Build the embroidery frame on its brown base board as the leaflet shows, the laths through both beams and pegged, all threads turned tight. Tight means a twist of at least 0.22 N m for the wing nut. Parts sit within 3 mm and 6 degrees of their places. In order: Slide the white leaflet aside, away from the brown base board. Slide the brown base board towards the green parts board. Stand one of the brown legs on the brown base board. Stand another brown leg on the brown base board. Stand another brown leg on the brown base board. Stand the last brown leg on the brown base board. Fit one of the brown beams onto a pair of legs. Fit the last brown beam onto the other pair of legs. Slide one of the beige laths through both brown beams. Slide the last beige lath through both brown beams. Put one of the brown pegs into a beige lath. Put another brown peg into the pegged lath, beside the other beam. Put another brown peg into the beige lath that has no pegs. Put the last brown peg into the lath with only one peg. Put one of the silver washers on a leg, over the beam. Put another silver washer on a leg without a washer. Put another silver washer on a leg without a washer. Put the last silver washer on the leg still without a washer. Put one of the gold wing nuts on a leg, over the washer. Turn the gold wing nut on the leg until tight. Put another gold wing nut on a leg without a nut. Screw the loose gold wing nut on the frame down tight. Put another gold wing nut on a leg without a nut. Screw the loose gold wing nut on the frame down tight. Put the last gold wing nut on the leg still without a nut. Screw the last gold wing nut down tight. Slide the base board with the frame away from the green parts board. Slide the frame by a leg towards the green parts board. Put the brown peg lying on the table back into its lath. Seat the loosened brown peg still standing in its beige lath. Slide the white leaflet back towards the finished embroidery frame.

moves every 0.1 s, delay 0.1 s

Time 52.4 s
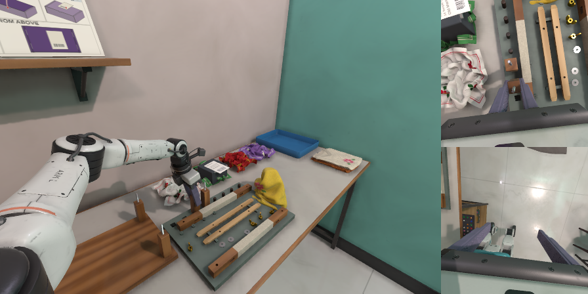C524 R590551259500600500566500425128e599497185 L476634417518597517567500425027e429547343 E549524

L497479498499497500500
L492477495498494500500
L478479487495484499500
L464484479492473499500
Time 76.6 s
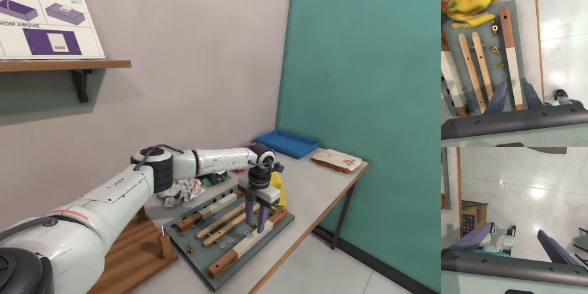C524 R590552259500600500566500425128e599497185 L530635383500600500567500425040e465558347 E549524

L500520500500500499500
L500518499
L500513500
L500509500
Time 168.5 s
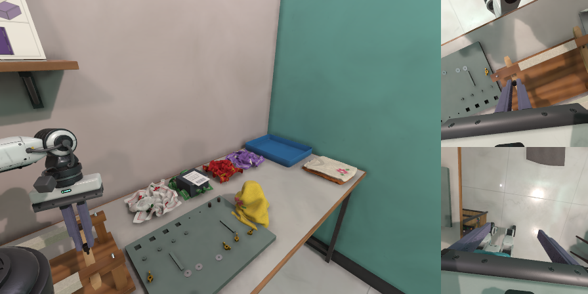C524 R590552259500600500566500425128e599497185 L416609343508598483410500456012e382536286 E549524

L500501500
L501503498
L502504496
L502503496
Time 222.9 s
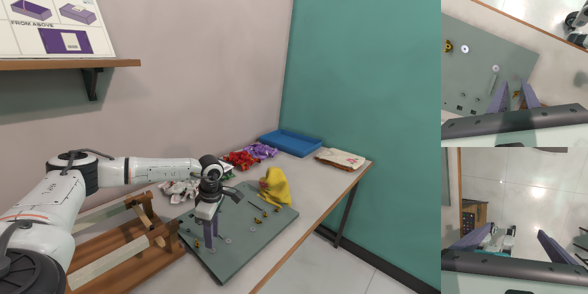C524 R590551259500600500566500425128e599497186 L494636371500600500469500405036e426556341 E549524

hold
hold
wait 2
L501507500
L501514500
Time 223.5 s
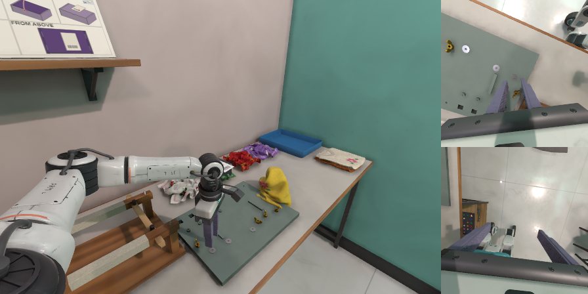C524 R590551259500600500566500425128e599497186 L494636371500600500469500405036e426556341 E549524

L500519500
L500521501
L500519501
L500515500
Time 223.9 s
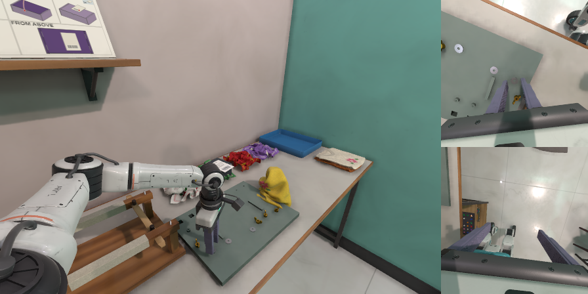C524 R590551259500600500566500425128e599497185 L494644371500600500469500405036e428558341 E549524

L500510500
L500505500
hold
hold
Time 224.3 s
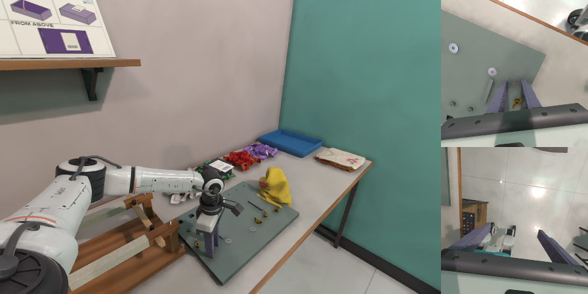C524 R590551259500600500566500425128e599497186 L494648372500600500469500405036e429559341 E549524

L500501500500500500465
hold
hold
hold
hold
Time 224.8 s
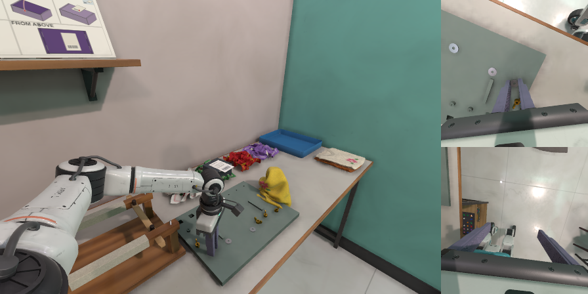C524 R590551259500600500566500425128e599497186 L494648372500600500469500405020e429560341 E549524

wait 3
L500494500
L499485500
L498472500500499500500
L496462500
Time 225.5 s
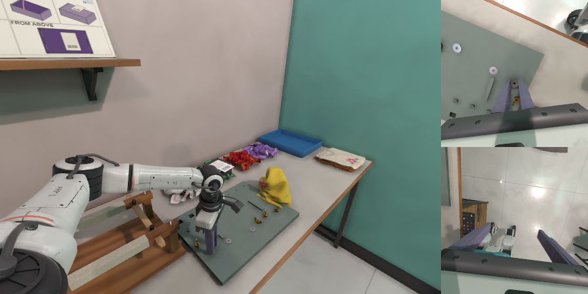C524 R590551259500600500566500425128e599497185 L494643371500600500469500405020e428558341 E549524

L489458500499497500500
L483458501499496500500
L475462501500495501500
L469466501500493501500
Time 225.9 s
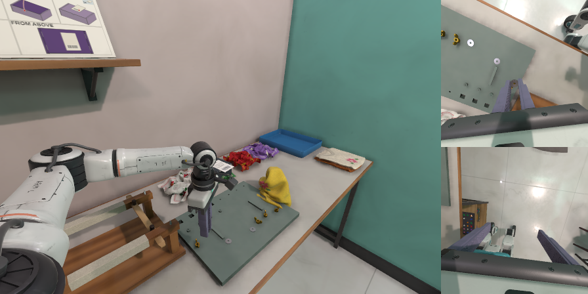C524 R590551259500600500566500425128e599497185 L486623372500600500475500403020e419550338 E549524

L464472501499492500500
L460477501499492500500
L458482502500491500500
L460487501500491501500
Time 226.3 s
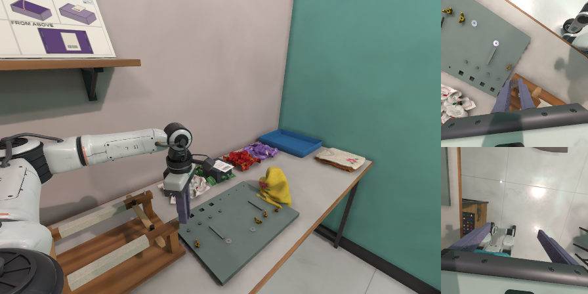C524 R590551259500600500566500425128e599497185 L469612372500600500488500401020e407543330 E549524

L470492501500493501500
L481496501499496500500
L491499500
L497500500
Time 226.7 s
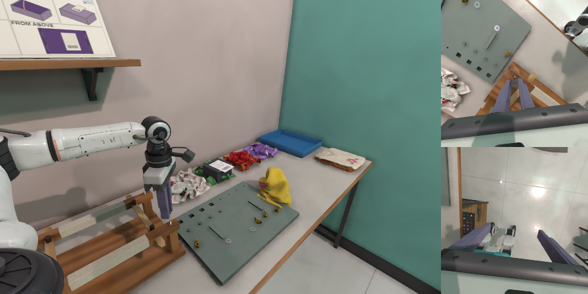C524 R590551259500600500566500425128e599497185 L460610373500600499495500400020e402539325 E549524

L500500500501500501500
hold
L501500500500500500500
hold
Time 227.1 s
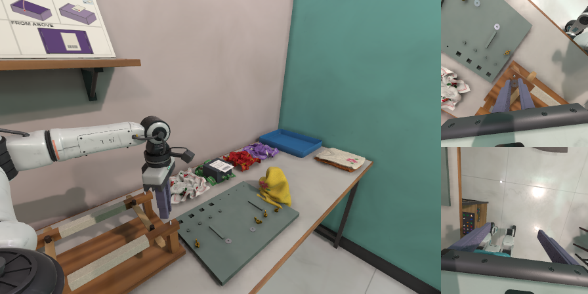C524 R590551259500600500566500425128e599497185 L460610373500600500495500400020e402539325 E549524

L501502500
L502504500
L503505500
L503505500
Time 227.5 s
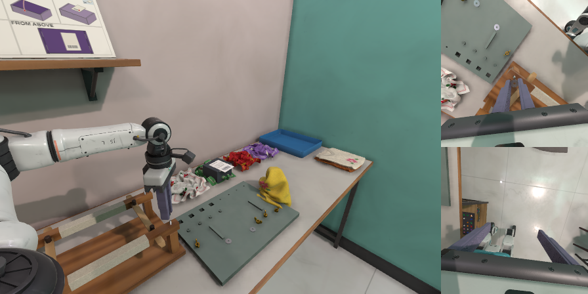C524 R590551259500600500566500425128e599497185 L461611372500600500495500400020e403540325 E549524

L503504500
L503504500
L502504500
L502505500
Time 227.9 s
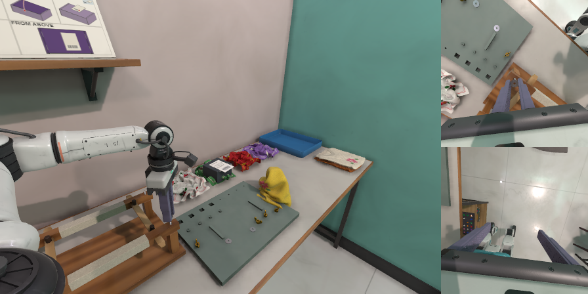C524 R590551259500600500566500425128e599497185 L462613372500600500495500400020e403540326 E549524

L502505500
L501505500
L500505500
L500506500
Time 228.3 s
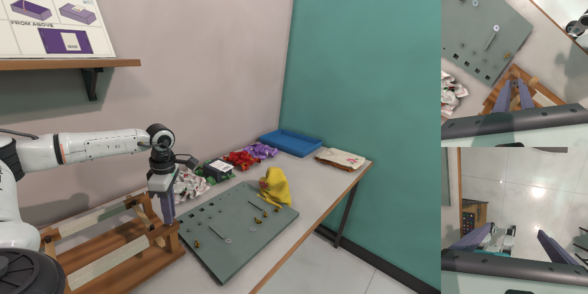C524 R590551259500600500566500425128e599497185 L462615372500600500495500400020e404540326 E549524

L500506500
L500500500
hold
hold
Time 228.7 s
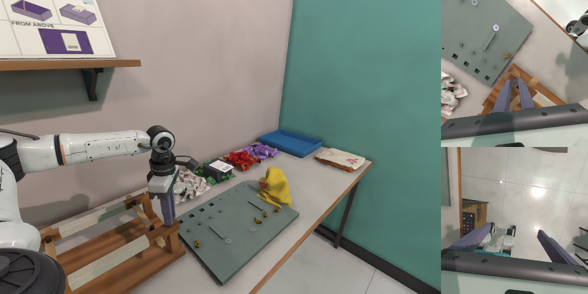C524 R590551259500600500566500425128e599497185 L462616373500600500495500400020e404540326 E549524

hold
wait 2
L498493500
L496487500
L494486500
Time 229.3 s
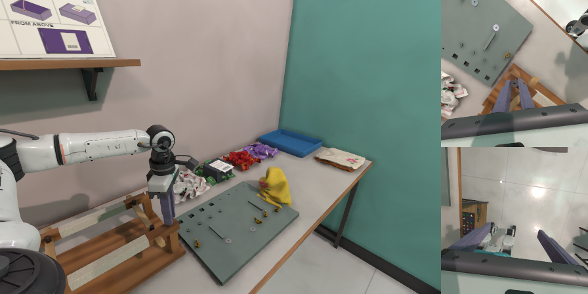C524 R590551259500600500566500425128e599497185 L462614372500600500495500400020e403540326 E549524

L494488501
L496493501
hold
hold
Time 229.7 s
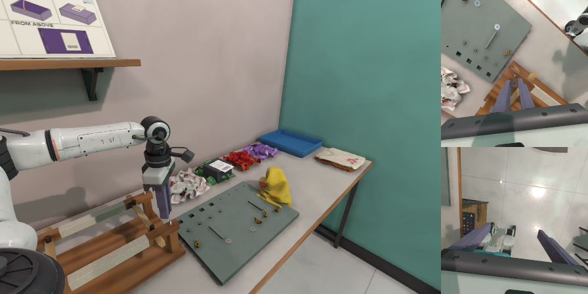C524 R590551259500600500566500425128e599497186 L460610373500600500495500400020e402539325 E549524

hold
L501502500
L503504500
L503505500
L502505500
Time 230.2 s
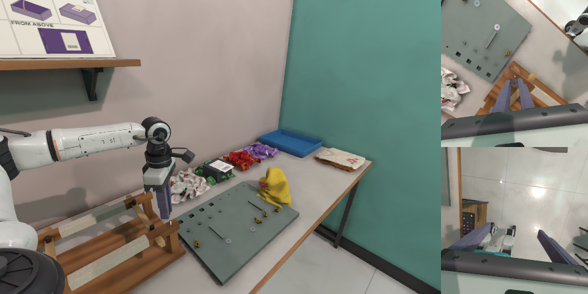C524 R590551259500600500566500425128e599497186 L460610373500600500495500400020e403539325 E549524

L502504499
L503504499
L502505500
L502505500
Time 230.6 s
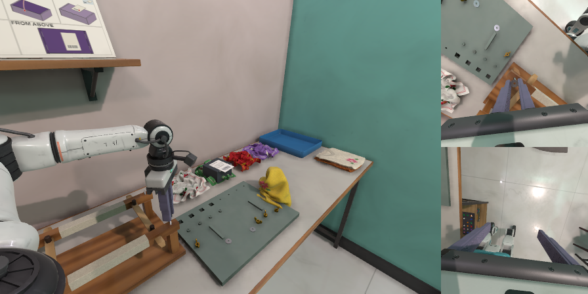C524 R590551259500600500566500425128e599497185 L462613372500600500495500400020e403540326 E549524

L502505500
L501505500
L500505500
L500505500
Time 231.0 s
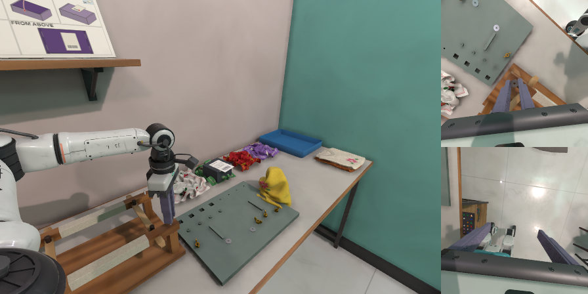C524 R590551259500600500566500425128e599497185 L462615373500600500495500400020e404540326 E549524

L500505500
L500506500
L500500500
hold
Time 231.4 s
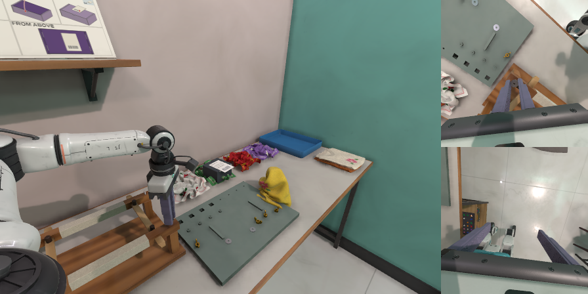C524 R590551259500600500566500425128e599497186 L462616373500600500495500400020e404540327 E549524

hold
hold
hold
hold
L499494500
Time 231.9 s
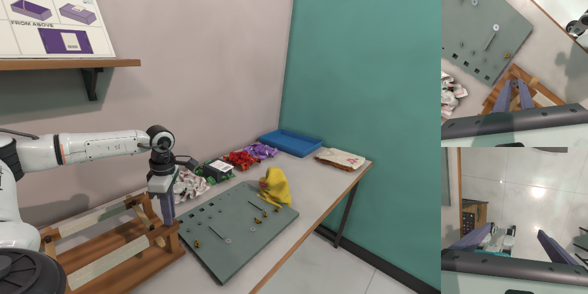C524 R590551259500600500566500425128e599497185 L462616373500600500495500400020e404540326 E549524

L497488500
L494486500
L493487501
L495492501
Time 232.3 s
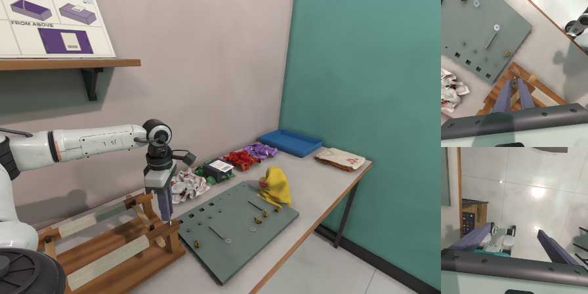C524 R590551259500600500566500425128e599497186 L460610373500600500495500400020e402539325 E549524

hold
hold
L501501500
L502502500
L503504499
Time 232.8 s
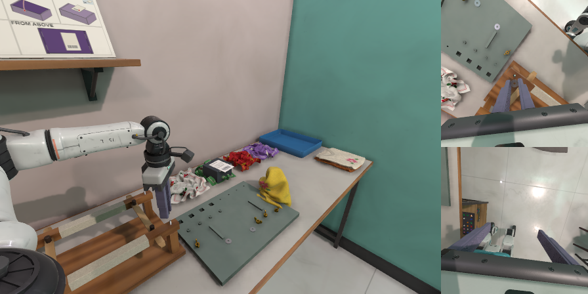C524 R590551259500600500566500425128e599497185 L460610373500600500495500400020e402539325 E549524

L503505499
L503505500
L503504500
L503504499
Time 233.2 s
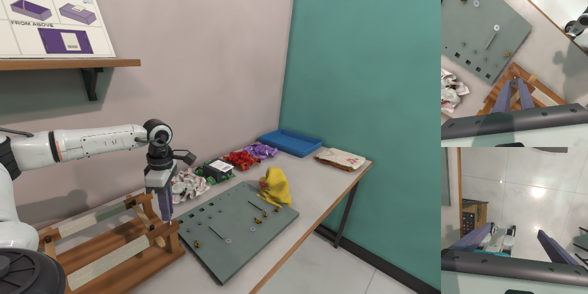C524 R590551259500600500566500425128e599497185 L461612373500600500495500400020e403539325 E549524

L503504499
L502505500
L502505500
L501505500
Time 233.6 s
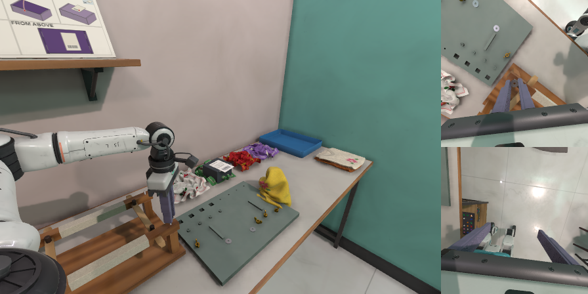C524 R590551259500600500566500425128e599497185 L462614372500600500495500400020e404540326 E549524

L500505500
L500506500
L500506500
L500505500
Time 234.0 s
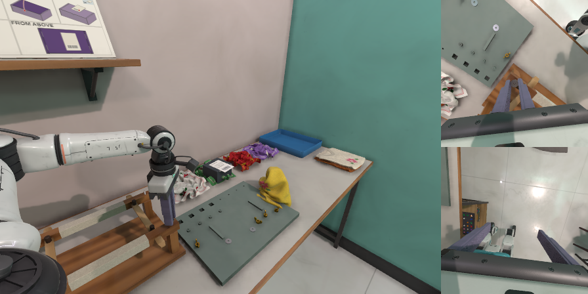C524 R590551259500600500566500425128e599497185 L462617372500600500495500400020e404540326 E549524

L500505500
L500505500
L500505500
L500505500
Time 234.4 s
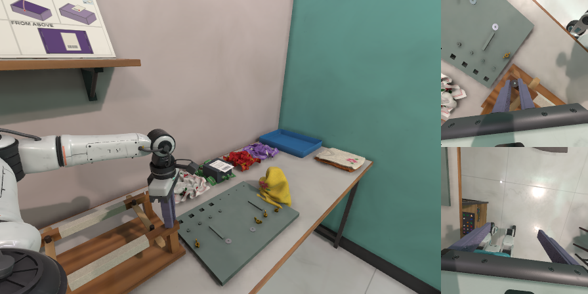C524 R590551259500600500566500425128e599497185 L462619372500600500495500400020e404540327 E549524

hold
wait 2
L500502500500500500514
hold
hold
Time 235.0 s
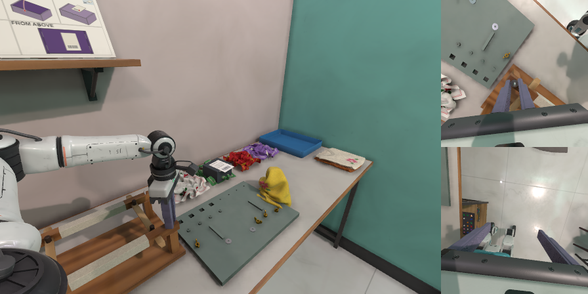C524 R590551259500600500566500425128e599497186 L462619372500600500495500400020e404540327 E549524

hold
hold
hold
L501493500
L506486501500501500500
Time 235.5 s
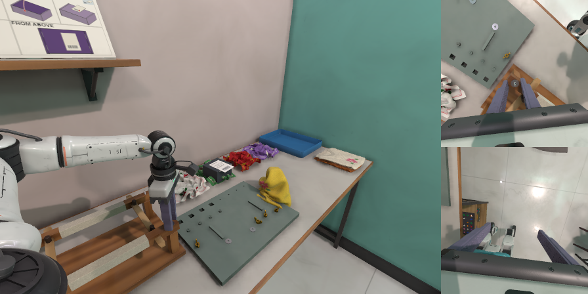C524 R590551259500600500566500425128e599497186 L462619372500600500495500400034e404540327 E549524

L523490504500504500500
L539501507500506500500
L547513508500507500500
L548521508500508500500
